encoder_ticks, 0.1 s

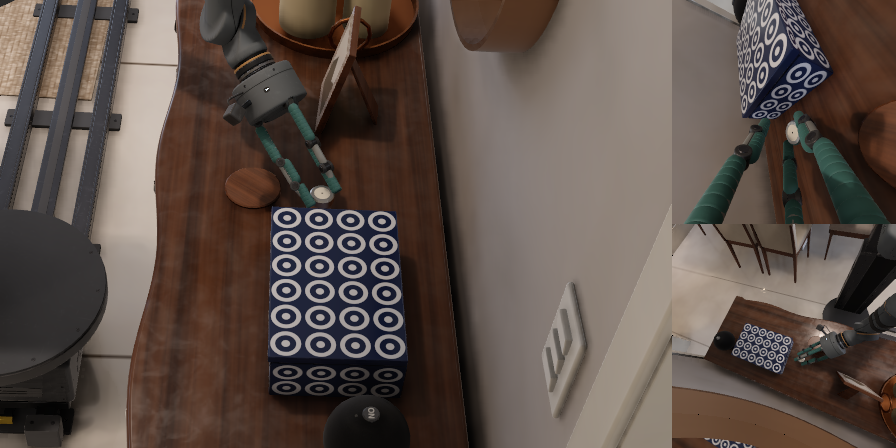R joints -45 76 78 98 38 -63 -135, 620 -255 833, 53 -65 -54, -84 -34 -42, 44. Torso joints 818. Camera 522 -1448 2050, 7 68 -73, 100 -2 8
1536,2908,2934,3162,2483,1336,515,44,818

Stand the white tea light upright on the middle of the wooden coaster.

1535,2908,2936,3162,2487,1333,514,41,818
